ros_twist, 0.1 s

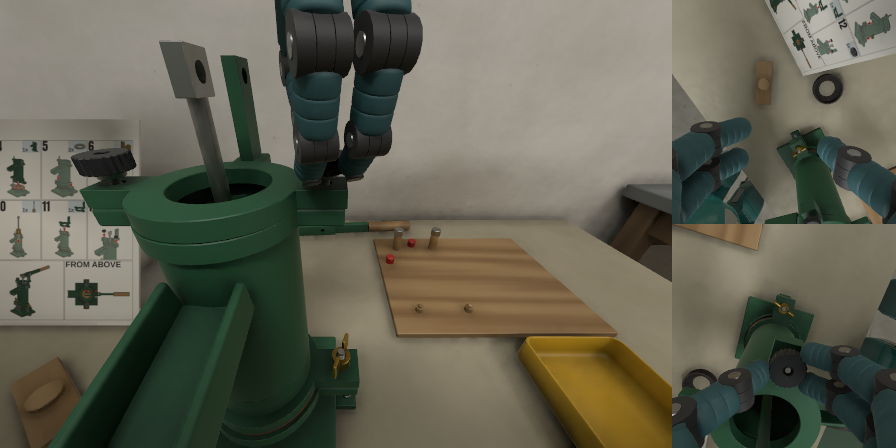R 339 8 279, -2 -3 -100, -94 -33 3, 18, tips 0 -17 145, 12 19 146, -12 17 146. L 387 309 368, 0 0 -100, 85 -53 0, 45, tips 0 31 145, 12 -30 147, -12 -32 146. Base. Head 0 30. Camera 198 0 309, 87 0 -50, 0 -100 0

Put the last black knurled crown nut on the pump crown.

right_twist: {linear: {x: 0.000, y: 0.000, z: 0.000}, angular: {x: 0.00, y: 0.00, z: 0.00}}
right_gripper: {position: 0.023}
right_thumb: {thumb_x: 0.000, thumb_y: -0.016, thumb_z: 0.001}
right_index: {index_x: 0.000, index_y: 0.014, index_z: 0.001}
right_middle: {middle_x: 0.000, middle_y: 0.013, middle_z: 0.001}
left_twist: {linear: {x: -0.073, y: -0.219, z: -0.049}, angular: {x: 0.01, y: -0.01, z: 0.43}}
left_gripper: {position: 0.040}
left_thumb: {thumb_x: 0.000, thumb_y: -0.046, thumb_z: -0.009}
left_index: {index_x: 0.000, index_y: 0.030, index_z: -0.005}
left_middle: {middle_x: 0.000, middle_y: 0.033, middle_z: -0.004}
cmd_vel: {linear: {x: 0.000, y: 0.000}, angular: {z: 0.00}}
head: {pan: 0.00, tilt: 0.00}
